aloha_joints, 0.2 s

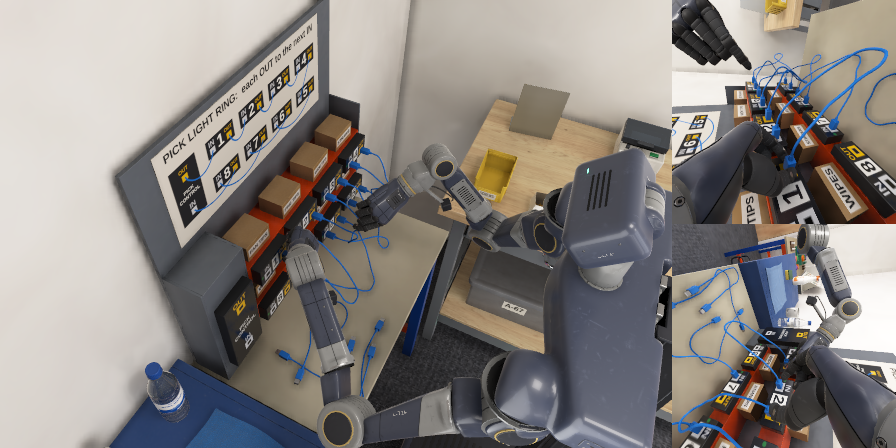R joints 40 45 -36 110 62 -88 -74, 521 -153 317, 71 0 -71, -1 100 0, 22, tips 15 21 124, 15 73 125, 6 44 74, -10 41 66, -21 39 60. L joints 19 64 -57 75 64 -58 -71, 646 -1 269, 70 -4 -71, 9 100 3, 1, tips 18 -36 124, 17 -60 126, 6 -45 63, -10 -43 56, -22 -42 51. Torso joints 654. Base. Camera 194 637 1280, 30 -58 -76, -89 -46 1
[0.340, 1.119, -1.003, 1.317, 1.116, -1.011, -1.243, 0.01, 0.018, -0.036, 0.124, 0.017, -0.060, 0.126, 0.006, -0.045, 0.063, -0.010, -0.043, 0.056, -0.022, -0.042, 0.051, 0.693, 0.785, -0.634, 1.927, 1.078, -1.539, -1.291, 0.23, 0.015, 0.021, 0.124, 0.015, 0.073, 0.125, 0.006, 0.044, 0.074, -0.010, 0.041, 0.066, -0.021, 0.039, 0.060, 0.654, 0.000, 0.000, 0.000]

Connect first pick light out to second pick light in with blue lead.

[0.353, 1.088, -1.003, 1.360, 1.071, -0.988, -1.173, 0.00, 0.020, -0.067, 0.109, 0.022, -0.027, 0.109, 0.006, -0.045, 0.063, -0.010, -0.043, 0.056, -0.021, -0.041, 0.051, 0.696, 0.783, -0.634, 1.935, 1.079, -1.542, -1.288, 0.23, 0.015, 0.021, 0.124, 0.015, 0.073, 0.125, 0.006, 0.044, 0.074, -0.010, 0.041, 0.065, -0.021, 0.039, 0.060, 0.654, 0.000, 0.000, 0.000]
